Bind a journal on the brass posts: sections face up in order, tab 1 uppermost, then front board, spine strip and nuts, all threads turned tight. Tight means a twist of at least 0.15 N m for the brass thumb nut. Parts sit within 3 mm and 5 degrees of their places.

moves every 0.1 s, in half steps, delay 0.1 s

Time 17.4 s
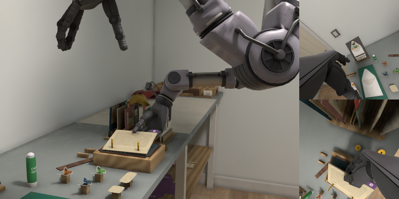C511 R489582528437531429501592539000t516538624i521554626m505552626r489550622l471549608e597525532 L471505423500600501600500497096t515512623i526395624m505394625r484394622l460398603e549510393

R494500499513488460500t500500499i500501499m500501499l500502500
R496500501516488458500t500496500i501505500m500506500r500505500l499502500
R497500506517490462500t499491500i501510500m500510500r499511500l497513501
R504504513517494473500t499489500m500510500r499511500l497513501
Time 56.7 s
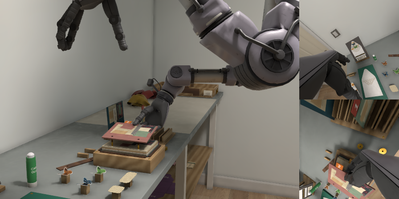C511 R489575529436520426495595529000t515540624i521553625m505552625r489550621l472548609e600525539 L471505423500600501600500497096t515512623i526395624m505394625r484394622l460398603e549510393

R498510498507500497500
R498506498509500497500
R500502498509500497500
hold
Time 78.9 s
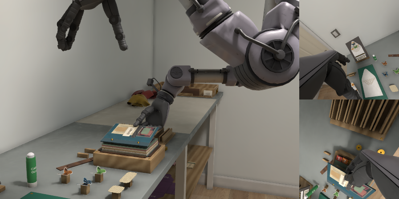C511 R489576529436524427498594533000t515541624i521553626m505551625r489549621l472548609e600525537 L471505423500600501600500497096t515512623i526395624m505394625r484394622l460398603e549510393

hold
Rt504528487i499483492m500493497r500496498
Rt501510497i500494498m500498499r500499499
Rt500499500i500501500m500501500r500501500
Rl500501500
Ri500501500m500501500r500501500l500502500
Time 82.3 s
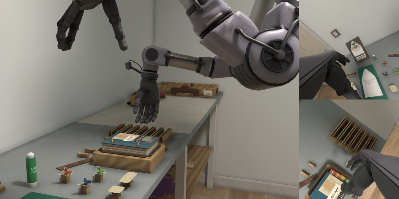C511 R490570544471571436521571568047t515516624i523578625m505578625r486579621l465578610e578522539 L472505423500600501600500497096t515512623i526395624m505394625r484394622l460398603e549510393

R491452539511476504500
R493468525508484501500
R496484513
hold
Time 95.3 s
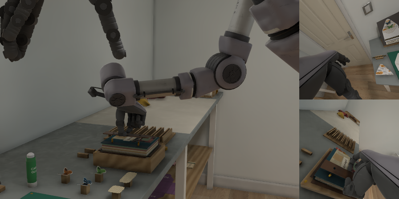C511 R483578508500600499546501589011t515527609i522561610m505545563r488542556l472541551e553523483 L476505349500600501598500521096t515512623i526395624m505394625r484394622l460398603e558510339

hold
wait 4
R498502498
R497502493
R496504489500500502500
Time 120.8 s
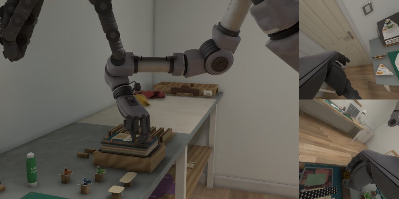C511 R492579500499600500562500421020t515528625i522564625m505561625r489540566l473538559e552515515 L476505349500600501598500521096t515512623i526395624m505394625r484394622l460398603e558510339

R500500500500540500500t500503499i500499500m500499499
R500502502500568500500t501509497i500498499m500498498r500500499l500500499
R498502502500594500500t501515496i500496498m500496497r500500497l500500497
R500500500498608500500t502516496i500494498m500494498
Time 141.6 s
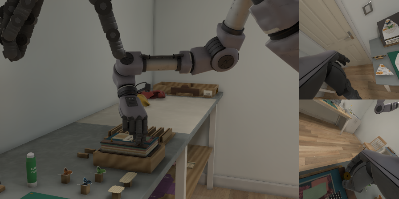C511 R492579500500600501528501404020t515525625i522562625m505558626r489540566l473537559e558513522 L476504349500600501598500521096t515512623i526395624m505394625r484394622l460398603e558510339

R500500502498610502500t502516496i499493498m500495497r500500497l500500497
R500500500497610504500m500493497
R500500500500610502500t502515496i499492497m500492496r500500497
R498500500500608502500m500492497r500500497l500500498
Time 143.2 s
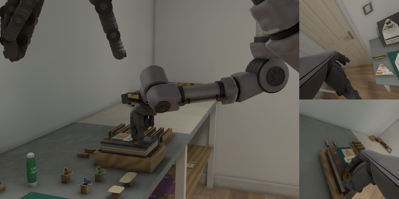C511 R492580501499600499471501596016t515528624i522560625m505558625r488542556l472539552e581525481 L476505349500600500598500521096t515512623i526395624m505394625r484394622l460398603e558510339

R500498500500608498500
R500498500501586496500
R500498500501560496500t503515496m500495498
R500498500500530498500
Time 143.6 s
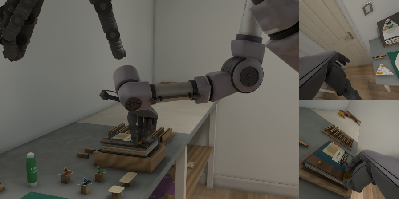C511 R492580501499600500546501589016t514528624i522560625m505558625r488543555l472540551e563525479 L476504349499600501598500521096t515512623i526395624m505394625r484394622l460398603e558510339

hold
Rt502513497i499493498m500495498
Rt502511497i500494498m500496498
Rt502508499i500496499m500497499
R500498502500498500500t501503500i500498500m500499500
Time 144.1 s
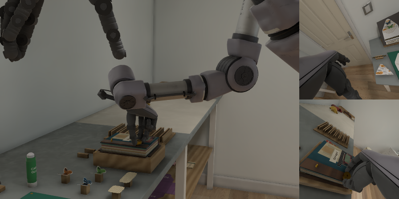C511 R492579501500600500554500584017t515528624i522561625m505558625r488543555l472540551e559524479 L476505349500600501598500521096t515512623i526395624m505394625r484394622l460398603e558510339

R498498502500494500500t500500499i500501500m500501500
R498498500500480500500t500500499
R498498500500462500500t500500499
R500498500500432500500t500499500i500501499m500501499
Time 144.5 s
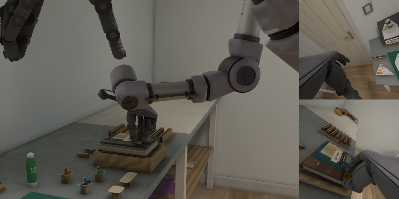C511 R492579501500600500544500590020t515526624i522562626m505560625r488543555l472540551e561525479 L476505349500600501598500521096t515512623i526395624m505394625r484394622l460398603e558510339

R498498500500406500500t500497500i500503499m500503499
R498498500502394502500t500495501i501507500m500508500r500499503l500499502
R498496500502390502500t500497500m500509500r500499505l500499504
R500498500500388500500t500499500i500503500m500506500r500499505l500499504
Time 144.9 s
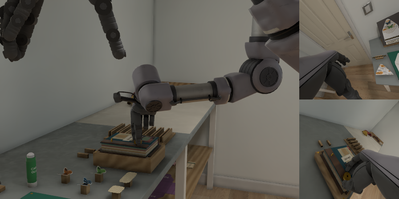C511 R491579501500600500488500599025t515524624i522565625m505563625r488543556l472540551e576525479 L476504349500600501598500521096t515512623i526395624m505394625r484394622l460398603e558510339

R498500500500390500500t500502500m500502500r500499505l500499505
R498500500500390502500t500503500r500499505l500499504
R500500498498390502500t500502500r500499504l500499504
R500500498498390502500m500499500r500499503
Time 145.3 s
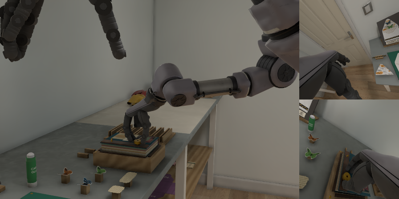C511 R491579501500600501413500550029t515525624i522568625m505569625r489541563l473538558e592523492 L476505349500600501598500521096t515512623i526395624m505394625r484394622l460398603e558510339

R500500498498390502500r500499502
R500500498498392500500
R500498500498392500500
R500500500498390500500
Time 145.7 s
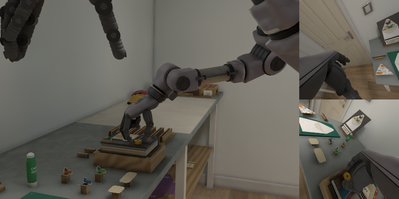C511 R491579501500600501402500482028t515525624i522568625m505568625r489540566l473538559e594515516 L476505349500600501598500521096t515512623i526395624m505394625r484394622l460398603e558510339

R500500500498390498500
R500498498498392498500
R500496498496390497500
R502498498497390495500
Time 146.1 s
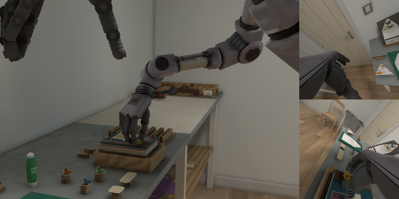C511 R491579500498600502454501411028t515525624i522568625m505568625r489540566l473538559e579507533 L476505349500600501598500521096t515512623i526395624m505394625r484394622l460398603e558510339

R502498498499390496500
R502500498498388498500
R502502500498392498500
R502500500501416496500
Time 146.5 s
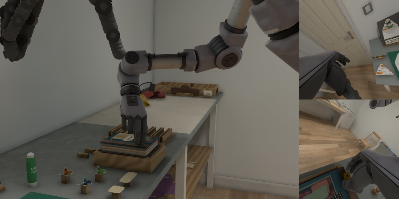C511 R492579500498600500533501406028t515525624i522568625m505568625r489540566l473538559e561511526 L476505349500600500598500521096t515512623i526395624m505394625r484394622l460398603e558510339

R502498498501440496500
R502500500501470496500
hold
hold
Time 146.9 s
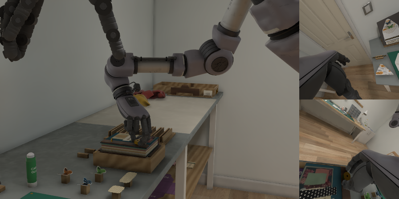C511 R492579500499600499564500423028t515525624i522568625m505568625r489540566l473538559e552515515 L476504349500600501598500521096t515512623i526395624m505394625r484394622l460398603e558510339

hold
Rt500503500i500498500m500497500
R500500500500502500500t500505500i500497500m500496500
Ri500497500m500496500
R500500500500504500500t500499500i500497500m500496500
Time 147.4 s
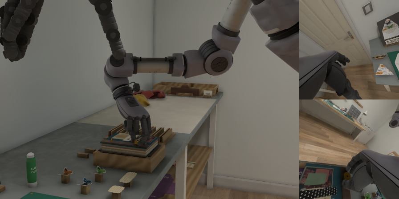C511 R492579500499600500564500423025t515526624i522567625m505566625r489540566l473538559e551515514 L476505349500600501598500521096t515512623i526395624m505394625r484394622l460398603e558510339

R500500498500506500500i500497501m500496501
R502500498500510500500i500496501m500496501
R500500500500522500500i500496500m500495500
R500500500500540500500i499493500m500494500
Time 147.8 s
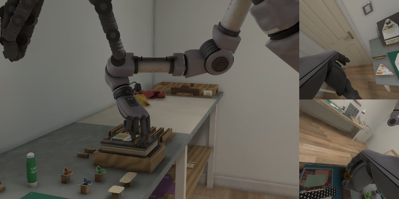C511 R492579500499600500561500421022t515525625i522563626m505561626r489540566l473538559e552515516 L476505349500600501598500521096t515512623i526395624m505394625r484394622l460398603e558510339

R500500500500568500500i500495500m500494500
R498500502500594500500t500505499i500497499m500498499
R498500502500608500500t501512497i500496497m500497497r500500498l500500498
R498500502500612502500t502517496i500494497m500495496r500500497
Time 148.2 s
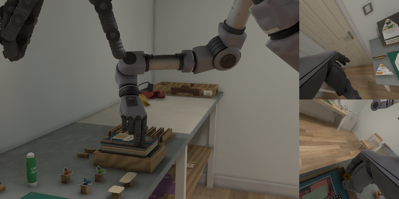C511 R492579500500600501519501402019t514525624i522559626m505557627r489540566l473538559e561511526 L476504349500600501598500521096t515512623i526395624m505394625r484394622l460398603e558510339

R498500502498612502500i499493497m500493496l500500497
R498500500498610502500i499492498r500500497
R498500500500608502500r500500497l500500498
R500498500499610504500l500500498
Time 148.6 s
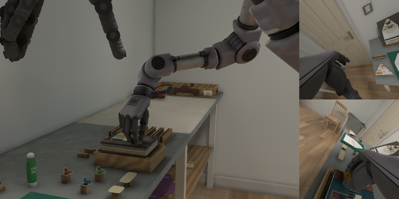C511 R491579501501600500441501419016t514528624i522560625m505558625r489540563l473538557e579507532 L476505349500600501598500521096t515512623i526395624m505394625r484394622l460398603e558510339

R500498500499610504500r500500497l500500498
R500500500502612502500
R498500500502610502500r500501497l500501498
R498498500502610500500
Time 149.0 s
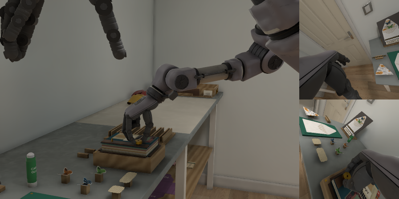C511 R491579501501600499401500486016t514528624i522560626m505558625r489540559l473538554e594515515 L476505349500600501598500521096t515512623i526395624m505394625r484394622l460398603e558510339

R500500502502612500500
R500500502502612500500r500501498l500501498
R500498500502610500500
R500498500502610498500
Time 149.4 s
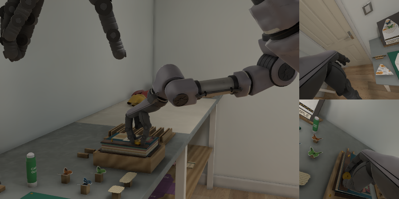C511 R491579501500600498422501562016t514528624i522560626m505558625r488541557l473539553e592522492 L476505349500600501598500521096t515512623i526395624m505394625r484394622l460398603e558510339

R500498500502610498500
R500498500502610498500
R500498500502610498500
R500498500502608498500
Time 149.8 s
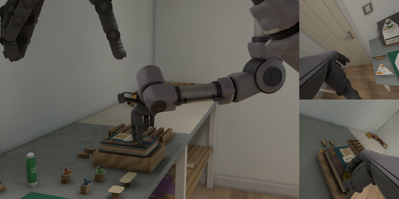C511 R492579501499600499480501598016t514528624i522560626m505558625r488542556l472539551e576525480 L476505349500600500598500521096t515512623i526395624m505394625r484394622l460398603e558510339

R500498500500584498500
R500498500500558498500
R500498500500530498500t504514497i499492497r500501500l500501499
R500498500500512498500
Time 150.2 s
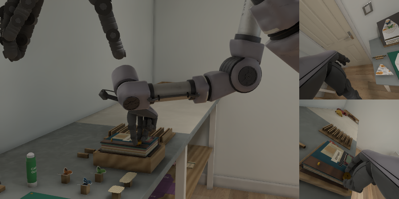C511 R492580501499600500549501587016t514528624i522560626m505558625r488542556l472539551e561525479 L476505349500600501598500521096t515512623i526395624m505394625r484394622l460398603e558510339

R500498500
hold
hold
hold
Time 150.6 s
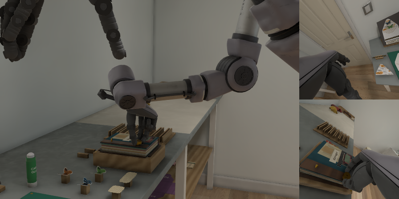C511 R492579501500600500554500584016t515528624i522560625m505558625r488543556l472540550e559524479 L476505349500600501598500521096t515512623i526395624m505394625r484394622l460398603e558510339

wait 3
R498498502500498500500t501507498i500496499m500497499
R498498502500492500500t500499500i500499500m500499500
R498496502500480500500i500501500m500501500
R498498500500462500500
R498498500500432500500t500499500i500501500m500501500
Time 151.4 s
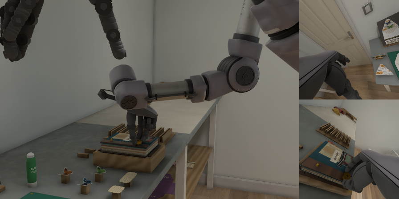C511 R492579501500600500548500588019t515526625i522561626m505559626r488543556l472540550e561525479 L476505349500600501598500521096t515512623i526395624m505394625r484394622l460398603e558510339

R498498500500406500500i500501500m500501500
R498496500500392502500t500495500i500505500m500505500
R498496500502390502500t500496500i501507500m500510499r500498505l500499504
R500498500502390502500t500498500i501505500r500497506l500499505
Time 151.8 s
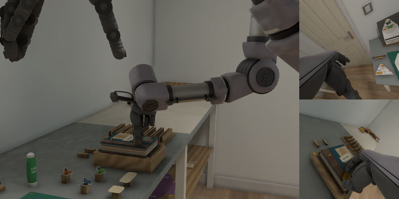C511 R491579501500600499497501600022t515525625i522563626m505561626r488543556l472540550e576525480 L476505349500600501598500521096t515512623i526395624m505394625r484394622l460398603e558510339

R500500498500390502500t500501500m500505500r500498507l500499505
R500500500500388500500t500503500r500499506l500499504
R500500500500388500500t500503500m500499501l500499504
R498500498498392502500m500499500l500499503
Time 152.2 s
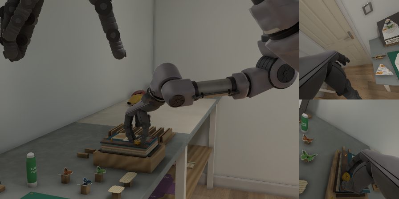C511 R491578501500600500425500566031t515523625i522568626m505570625r489540562l473539555e592522492 L476505349500600501598500521096t515512623i526395624m505394625r484394622l460398603e558510339

R500500498498390500500r500500501l500499502
R500500500498388500500
R500500498496390499500
R502500498496390499500
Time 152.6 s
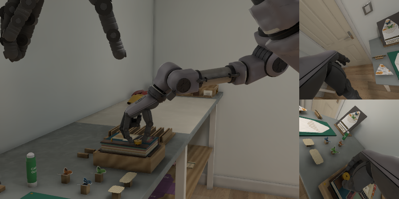C511 R491578501500600502400500491028t515525625i522568626m505569625r489540566l473538559e594515516 L476505349500600501598500521096t515512623i526395624m505394625r484394622l460398603e558510339

R500500498498390498500
R502500500498390498500
R500498498498388498500
R502500500498388498500
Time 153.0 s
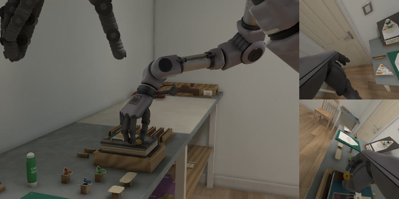C511 R491579500499600502446501416028t515525625i522568626m505568625r489540566l473538559e579507533 L476505349500600501598500521096t515512623i526395624m505394625r484394622l460398603e558510339

R502500498499394496500
R502500498499416496500
R502500498499442496500
R502500500499470496500
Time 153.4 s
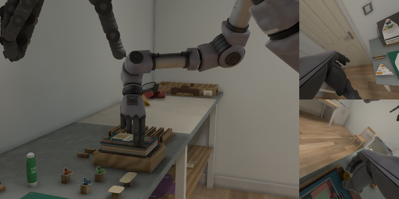C511 R491579500498600501511501401028t515525625i522568626m505568625r489540566l473538559e562511527 L476505349500600500598500521096t515512623i526395624m505394625r484394622l460398603e558510339

hold
R500500500500498498500
hold
R500500500
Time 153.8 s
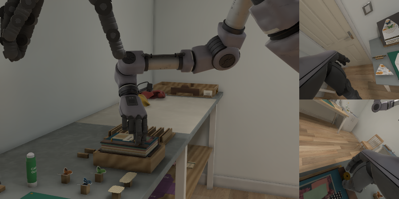C511 R492579500499600500530500405028t515525625i522568626m505568625r489540566l473538559e559512524 L476505349500600501598500521096t515512623i526395624m505394625r484394622l460398603e558510339

hold
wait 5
R502504498t500504500i499495500m500497500
R504506499t500505500i499493500m500495500
R504504499500502500500t500502500i499493499m500495500
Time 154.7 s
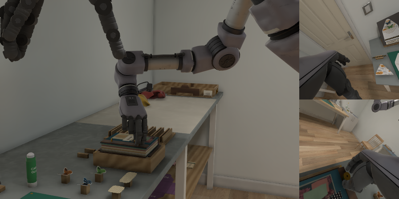C511 R492579500500600500531500405027t515526625i522568626m505568625r489540566l473538559e559512524 L476505349500600501598500521096t515512623i526395624m505394625r484394622l460398603e558510339

Rt500500499i499493500m500495500
Rt501500500i499494500m500495500
R500500500500502500500i500499500m500495500
R500500500500508500500m500495500
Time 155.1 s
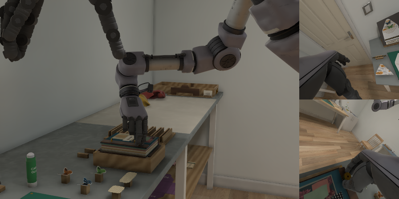C511 R492580500500600500530500404021t514525625i522561626m505562625r489540566l473538559e559512524 L476505349500600501598500521096t515512623i526395624m505394625r484394622l460398603e558510339

R500500502500516500500m500495500
R500500500500534500500t501511498i499492498m500497498
R500502500500552500500t503527491i499484495m500490494r500500498l500500498
R500502502500562500500t505540483i498479492m500484490r500500497
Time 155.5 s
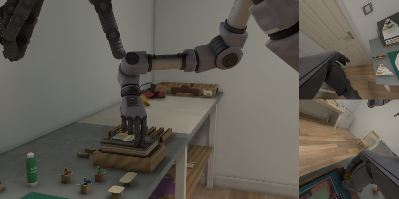C511 R492579500500600500521500402020t515525625i522560626m505559626r489540566l473538559e562511526 L476504349500600501598500521096t515512623i526395624m505394625r484394622l460398603e558510339

R498500500500564500500t506542481i498478491m500482490l500500497
R498500500500562502500i498477490m500480489r500500497
R498500502500564502500r500500497l500500498
R498500502500564502500t507537484i498481491m500482490l500500498
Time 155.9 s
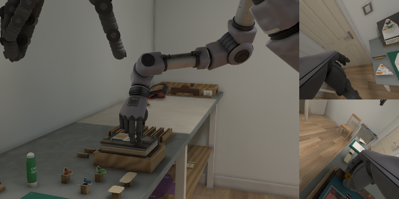C511 R492580500501600500476501403015t513528624i521557626m505559625r489540563l473538557e573508532 L476505349500600501598500521096t515512623i526395624m505394625r484394622l460398603e558510339

R498500502500564502500t508540481i498479490m500480489r500500497l500500498
R496500501500562502500l500501498
R496500501500562500500t508537484i498481492m500482491r500501497l500501498
R498500502500564500500t507533487i499483493m500484492l500501498
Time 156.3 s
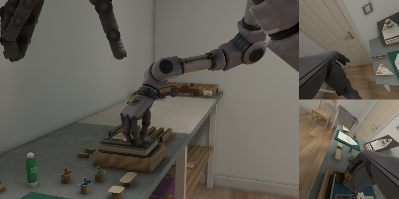C511 R492580500500600500431500427015t513528624i521557626m505559625r489540559l473538554e583508531 L476505349500600501598500521096t515512623i526395624m505394625r484394622l460398603e558510339

R498500502500564500500t506530489i499485494m500485493r500501498l500501498
R498500502502564500500t505531488i499483493m500484492r500501499
R500500502502564500500t504530489i499484494m500485493r500501499l500501499
R500500502502564500500t505531488i499483493m500484492r500501499l500501499
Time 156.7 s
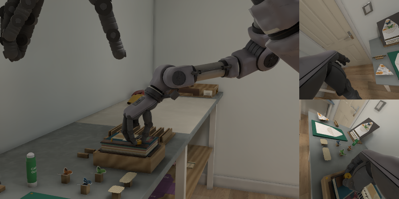C511 R491580500500600500406500467015t515528624i521557626m505559625r488541557l472539552e592513520 L476505349500600501598500521096t515512623i526395624m505394625r484394622l460398603e558510339

R500500502502564500500t506535485i499482492m500482490r500501499
R500500502500562500500t505533486m500483491
R502500502500564500500t506534486m500482491
R501500504502564500500t506538483i498480491m500480489
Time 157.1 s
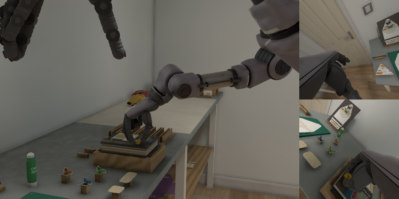C511 R491580500500600500400500507014t514529624i521557626m505559625r488542556l472540551e595518506 L476504349500600501598500521096t515512623i526395624m505394625r484394622l460398603e558510339

R501502504502564500500t507540481i498479490m500479488
R501502504500562500500t507537483i498481491m500481489
R501500504500562498500t507538483m500480489
R502500502500564498500t508539481i498480490m500479488
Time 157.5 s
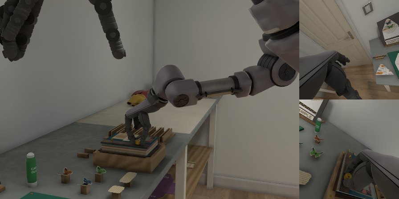C511 R491580501499600499417499556014t513529624i521556625m505559625r488543556l472540551e593522493 L476504349500600501598500521096t515512623i526395624m505394625r484394622l460398603e558510339

R504500503502564498500i498480491
R504500503500564498500t508540481
R504500503500560500500
R504500503500538500500
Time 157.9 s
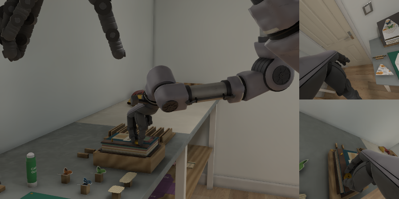C511 R491580501499600500451500587014t513529624i521556625m505560625r488543556l472540551e585525484 L476504349499600501598500521096t515512623i526395624m505394625r484394622l460398603e558510339

hold
R504500501500502498500
Rt511539482
R504500501500502498500
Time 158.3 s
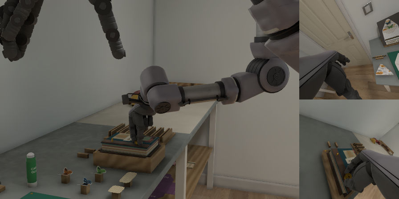C511 R491580501499600500467499594014t511529624i521555625m505560625r488543556l472540551e581525481 L476504349500600501598500521096t515512623i526395624m505394625r484394622l460398603e558510339

R504500501498514498500
R504500501498526500500
R504500501498532500500
R504500499500532500500
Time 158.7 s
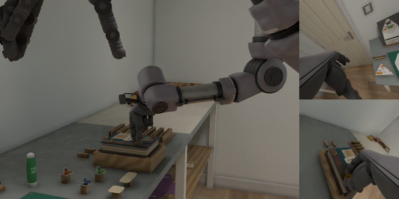C511 R491579501499600500476500597014t513529624i521556625m505560625r488543556l472540551e579525480 L476504349499600501598500521096t515512623i526395624m505394625r484394622l460398603e558510339

R504502499500534498500
R504502499498532498500
R504502499498520498500
R504502499
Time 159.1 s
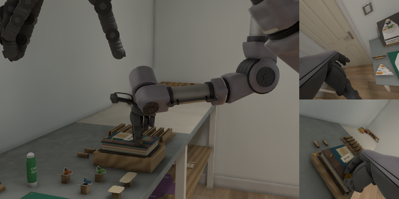C511 R491579502499600501497499600014t513529624i521555625m505560626r488543556l472540551e573525479 L476504349499600501598500521096t515512623i526395624m505394625r484394622l460398603e558510339

Rt512539481m500477487
R504502499498502500500
hold
hold
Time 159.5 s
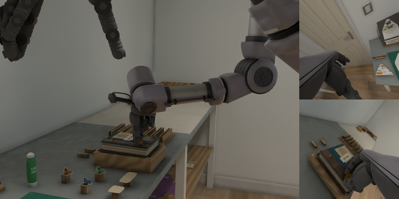C511 R491579502499600501503499600014t514529624i521555625m505560625r488543556l472540551e573526478 L476504349500600501598500521096t515512623i526395624m505394625r484394622l460398603e558510339

R502500498500500500500
hold
hold
hold
R502502498498498498500t507534486i499483493m500480490
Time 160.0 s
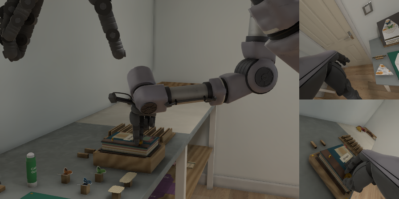C511 R491579502499600501503499600014t515529624i521555625m505560625r488543556l472540551e573526478 L476504349500600501598500521096t515512623i526395624m505394625r484394622l460398603e558510339

R502502498498496498500t503515496i499493497m500491496
R502502498498496500500t500499500i500500499m500499500
R502502498498496500500i500500499m500501500
R502500498498496500500t500499500i500500499
